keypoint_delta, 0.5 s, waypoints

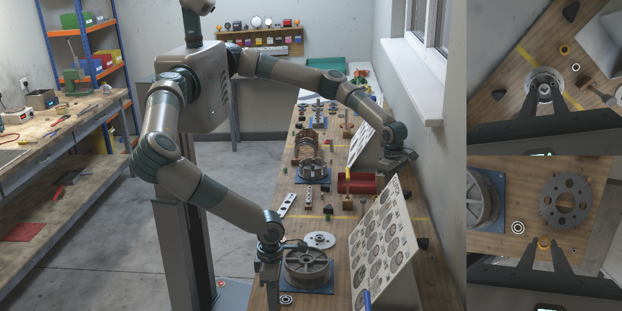R 30 892 981, -1 100 0, -20 0 -98, 35. L 512 870 1483, 0 100 0, -74 0 -67, 29. Base. Camera 953, -4 40 92, 100 10 0

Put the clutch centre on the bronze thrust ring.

R542408580498501489497500510 L462385518505499509493500490 B500500500
